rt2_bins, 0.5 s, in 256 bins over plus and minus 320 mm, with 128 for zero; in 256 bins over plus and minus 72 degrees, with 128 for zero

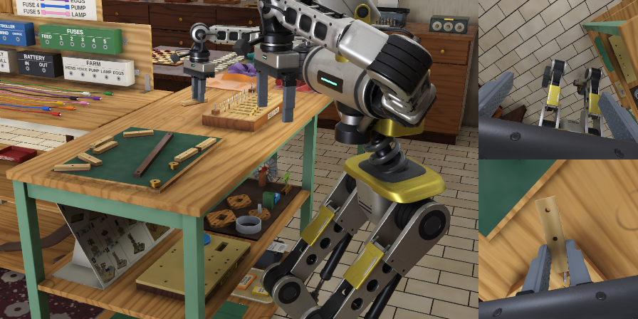R 246 -601 869, 5 1 -100, 30 -95 0, 21. L 333 160 1041, 0 0 -100, 0 -100 0, 110. Base. Camera 845 1227 1371, -35 -87 -35, -93 38 1

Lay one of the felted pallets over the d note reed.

0 90 116 127 128 128 53 255 128 128 128 128 128 128 0 128 128 128
